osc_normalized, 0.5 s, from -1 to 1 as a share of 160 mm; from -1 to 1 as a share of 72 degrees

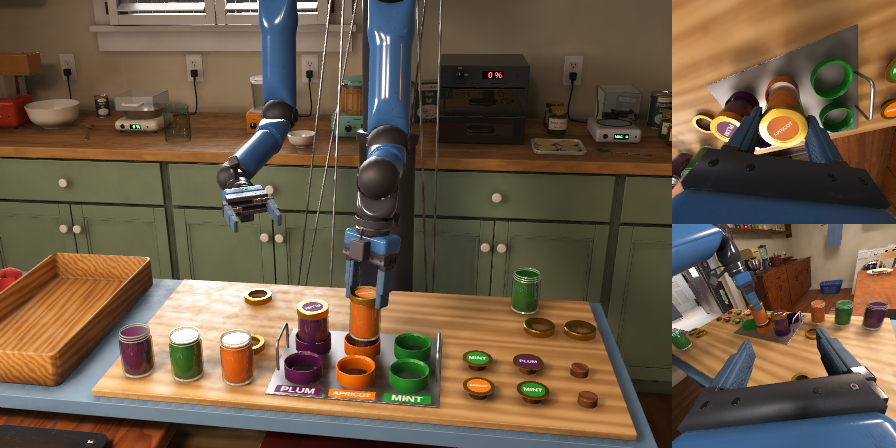R 429 155 184, 33 93 -17, 94 -33 0, 86. L 429 510 133, 14 2 -99, -16 99 -1, 59. Base. Camera 1239 1386 731, -60 -71 -36, -76 65 -2

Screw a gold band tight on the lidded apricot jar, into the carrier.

[0.000, 0.000, 0.000, 0.000, 0.000, 0.000, -0.83, 0.039, -0.016, -0.116, 0.000, 0.032, 0.000, -0.06, 0.000, 0.000, 0.000]
